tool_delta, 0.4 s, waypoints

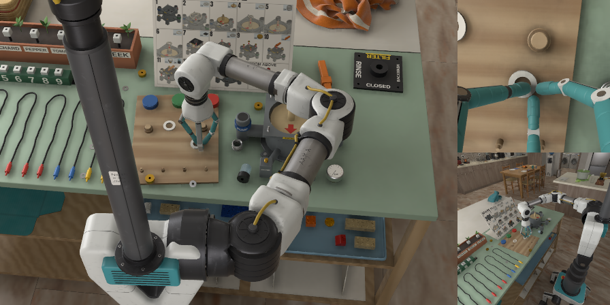R -112 1388 1004, 0 100 1, 89 1 -46, 8, tips 0 -11 199, 9 5 199, -8 5 198. Base. Camera 1411, -2 82 57, 100 2 0

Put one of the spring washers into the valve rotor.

R501495485499499500511t500495501i505503501m495503501 B500500500
